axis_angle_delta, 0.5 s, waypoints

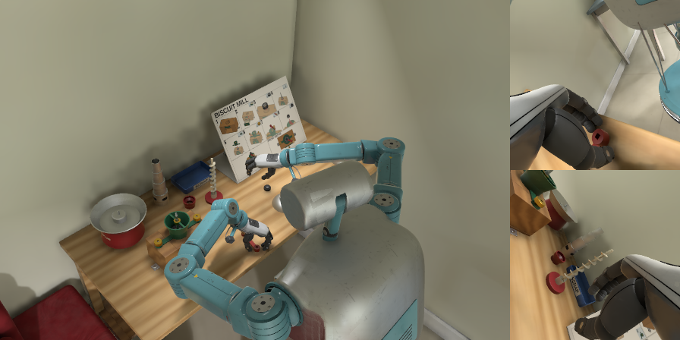R 611 -242 142, 43 0 -90, 74 57 36, 39, tips 15 20 124, 21 74 126, 4 73 125. L 445 -75 15, 0 0 -100, 54 84 0, 34, tips 15 -23 124, 21 -71 125, 4 -71 125. Base. Camera -279 704 1290, 52 -55 -66, -71 -70 2

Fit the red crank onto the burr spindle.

right position: 0.0 0.0 0.0; rotation: 0.95 -0.25 -0.21 0.6; gripper: 3.9; thumb: 0.0 0.0 0.0; index: 0.0 0.0 0.0; middle: 0.0 0.0 0.0
left position: 0.0 0.0 0.0; rotation: 0.60 -0.05 0.80 0.4; gripper: 1.8; thumb: 0.0 -0.6 0.0; index: 0.0 1.0 0.0; middle: 0.0 1.0 0.0
base: 0.0 -0.1 0.0
